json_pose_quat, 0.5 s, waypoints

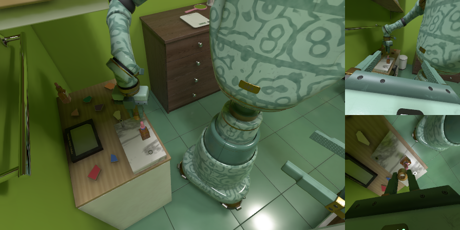R 334 -307 180, -1 0 -100, -55 83 0, 25. L 316 159 381, -27 -96 -7, -95 28 -12, 110. Base. Camera 584 51 676, -51 -38 -77, -60 80 -1
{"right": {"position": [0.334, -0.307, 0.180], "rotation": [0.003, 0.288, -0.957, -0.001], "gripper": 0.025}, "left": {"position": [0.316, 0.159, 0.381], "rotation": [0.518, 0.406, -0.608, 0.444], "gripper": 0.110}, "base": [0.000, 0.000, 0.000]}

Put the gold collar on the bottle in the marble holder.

{"right": {"position": [0.322, -0.300, 0.167], "rotation": [0.002, 0.431, -0.902, -0.003], "gripper": 0.000}}
